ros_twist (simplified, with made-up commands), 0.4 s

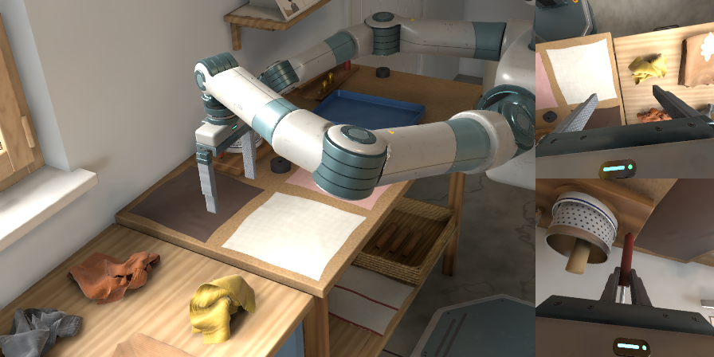R 837 183 139, 78 13 -61, -17 99 0, 23. L 529 533 227, 0 0 -100, 0 100 0, 128. Base. Camera -192 1446 990, 48 -69 -54, -85 -53 -7

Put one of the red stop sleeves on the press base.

right_twist: {linear: {x: 0.001, y: 0.002, z: -0.023}, angular: {x: 0.00, y: 0.00, z: 0.00}}
right_gripper: {position: 0.014}
left_twist: {linear: {x: 0.000, y: 0.000, z: 0.000}, angular: {x: 0.00, y: 0.00, z: 0.00}}
left_gripper: {position: 0.128}
cmd_vel: {linear: {x: 0.000, y: 0.000}, angular: {z: 0.000}}
